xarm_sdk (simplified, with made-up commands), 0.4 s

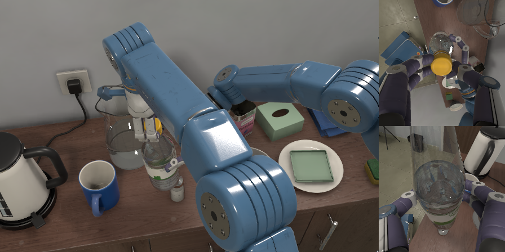R 657 62 263, 10 85 -52, 99 -7 7, 66, tips 0 -44 146, 12 39 146, -12 39 146. L 645 85 395, 8 -15 -99, 74 -65 16, 29, tips 0 24 145, 12 -21 146, -12 -22 146. Camera 150 376 1074, 50 -40 -77, -62 -78 0
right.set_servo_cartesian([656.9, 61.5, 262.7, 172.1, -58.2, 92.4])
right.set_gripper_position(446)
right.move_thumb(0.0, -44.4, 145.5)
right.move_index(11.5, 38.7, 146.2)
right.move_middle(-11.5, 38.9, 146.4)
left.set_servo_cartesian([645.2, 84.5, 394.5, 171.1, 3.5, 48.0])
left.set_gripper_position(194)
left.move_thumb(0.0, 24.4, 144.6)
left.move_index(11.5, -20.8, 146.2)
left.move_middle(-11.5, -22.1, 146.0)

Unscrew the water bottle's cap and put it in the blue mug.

right.set_servo_cartesian([655.9, 61.0, 264.7, 172.3, -58.2, 92.2])
right.set_gripper_position(347)
right.move_thumb(0.0, -26.5, 143.5)
right.move_index(11.5, 24.8, 144.4)
right.move_middle(-11.5, 25.9, 144.5)
left.set_servo_cartesian([642.8, 86.6, 403.8, 173.0, 6.6, 69.9])
left.set_gripper_position(93)
left.move_thumb(0.0, -7.5, 129.4)
left.move_index(11.5, 4.6, 135.3)
left.move_middle(-11.5, 3.9, 135.0)
